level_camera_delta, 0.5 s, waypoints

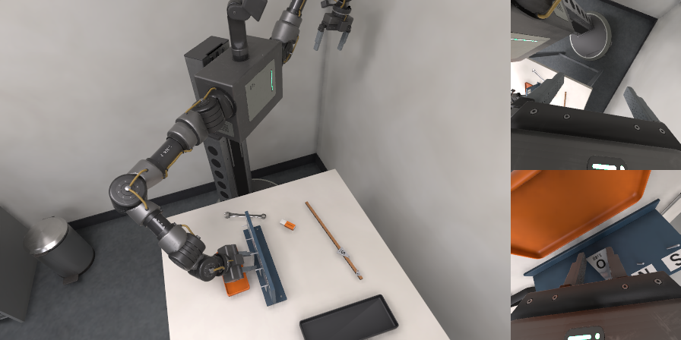R -98 982 466, 63 68 38, -24 -29 92, 37. L 247 590 1184, -26 96 -7, 88 27 40, 110. Base. Camera 1029, -6 74 67, 100 8 0

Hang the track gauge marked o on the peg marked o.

R504501501500500500515 L500500500
